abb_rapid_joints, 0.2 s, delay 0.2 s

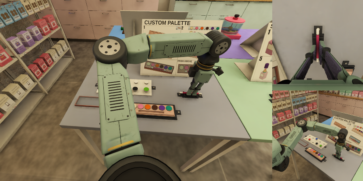R joints -24 108 87 101 72 89 12, 666 -239 33, 0 0 -100, -100 0 0, 8. Torso joints 564. Camera 236 6 473, 68 5 -73, 7 -100 0
MoveAbsJ [-23.5,107.7,87.5,100.7,72.2,89.3,12.5], vmax, fine, tool0;
g_MoveTo 7.8;
Set_torso [563.5];

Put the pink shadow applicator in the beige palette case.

MoveAbsJ [-24.5,108.4,86.5,101.4,71.4,89.8,12.4], vmax, fine, tool0;
g_MoveTo 7.6;
